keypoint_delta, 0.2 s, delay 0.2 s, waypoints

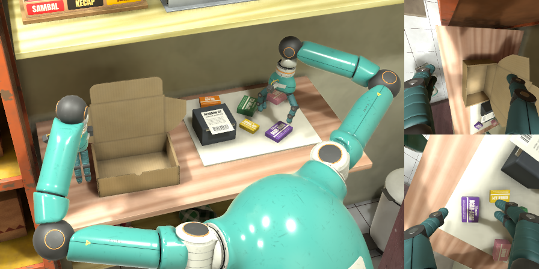R 270 1206 1482, -9 99 -11, -79 -1 61, 86, tips 0 -52 145, 12 51 147, -12 51 147. L -303 1092 1151, -8 93 36, -23 -37 90, 126, tips 0 75 145, 12 -74 147, -12 -74 147. Base. Camera 2194, 2 66 75, 100 -2 0

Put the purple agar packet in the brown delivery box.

R517504516497500492499500508t500500501i500500500m500500500 L500501501500500499499499498 B500500500
